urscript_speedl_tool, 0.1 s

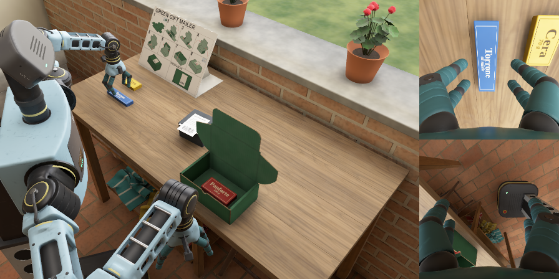R -72 863 491, -1 100 -1, -96 -1 -28, 112, tips 19 -66 131, 19 66 131, -19 66 131, -19 -66 131. L -413 983 1379, 0 100 0, 69 0 72, 62, tips 19 39 131, 19 -39 131, -19 -39 131, -19 39 131. Base. Camera 1045, 0 69 72, 100 0 0

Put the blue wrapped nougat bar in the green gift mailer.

speedl(in_tool([0.000, 0.000, 0.000, 0.00, 0.00, 0.00]), a=5) # right
rq_move(0) # right
set_thumb([0.000, 0.000, 0.000]) # right
set_index([0.000, 0.000, 0.000]) # right
set_middle([0.000, 0.000, 0.000]) # right
set_ring([0.000, 0.000, 0.000]) # right
speedl(in_tool([-0.001, -0.007, 0.097, 0.00, 0.00, 0.00]), a=5) # left
rq_move(113) # left
set_thumb([0.000, 0.000, 0.000]) # left
set_index([0.000, 0.000, 0.000]) # left
set_middle([0.000, 0.000, 0.000]) # left
set_ring([0.000, 0.000, 0.000]) # left
set_base([0.000, 0.000, 0.00])
